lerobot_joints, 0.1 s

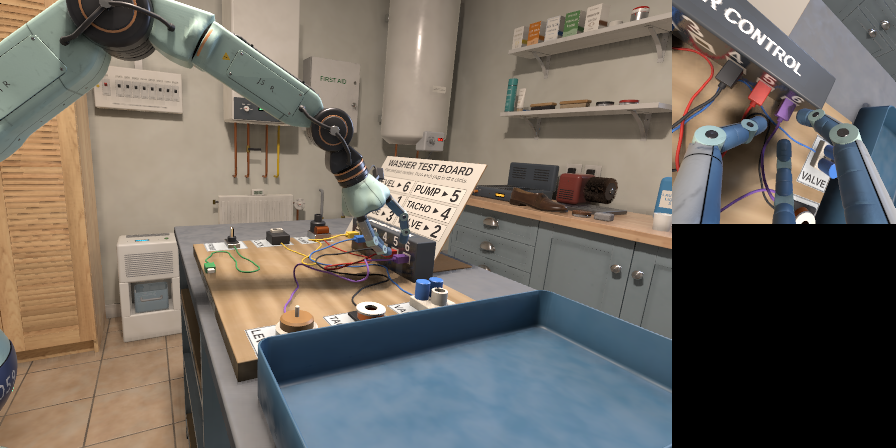R joints 9 31 79 7 29 71, 680 -106 927, 52 -6 -85, 6 -99 10, 34, tips 0 -31 147, 30 7 150, -12 7 147. Torso joints 179. Base. Camera 278 -703 1116, 42 88 -21, 90 -42 5
{"j1.pos": 9.4, "j2.pos": 30.6, "j3.pos": 78.5, "j4.pos": 6.5, "j5.pos": 28.5, "j6.pos": 71.2, "grip.pos": 24, "thumb_x.pos": 0.0, "thumb_y.pos": -30.7, "thumb_z.pos": 146.6, "index_x.pos": 30.2, "index_y.pos": 7.1, "index_z.pos": 150.5, "middle_x.pos": -11.5, "middle_y.pos": 6.7, "middle_z.pos": 146.8, "t1.pos": 178.6, "forward.pos": 0.0, "left.pos": 0.0, "turn_left.pos": 0.0}

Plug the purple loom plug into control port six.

{"j1.pos": 6.2, "j2.pos": 26.3, "j3.pos": 83.4, "j4.pos": -5.5, "j5.pos": 31.9, "j6.pos": 71.2, "grip.pos": 21, "thumb_x.pos": 0.0, "thumb_y.pos": -30.4, "thumb_z.pos": 146.4, "index_x.pos": 23.6, "index_y.pos": 7.9, "index_z.pos": 148.9, "middle_x.pos": -11.6, "middle_y.pos": 6.9, "middle_z.pos": 146.8, "t1.pos": 178.6, "forward.pos": -0.3, "left.pos": 0.0, "turn_left.pos": 0.0}
